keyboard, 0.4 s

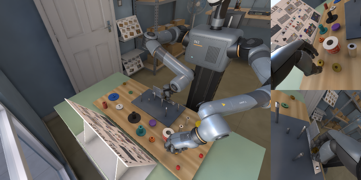R 166 618 652, -1 100 0, -12 0 99, 18, tips 17 30 123, 25 65 124, 6 66 124, -13 40 64. L 151 607 304, 0 100 1, 99 0 -12, 38, tips 17 -20 124, 26 -74 125, 6 -75 125, -13 -40 67. Base. Camera 662, -4 64 77, 100 6 0

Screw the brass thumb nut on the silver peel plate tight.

R> a1 f1 e41 x15 index 0 -2 0 middle 0 -1 0 ring 0 0 -4 L> x1
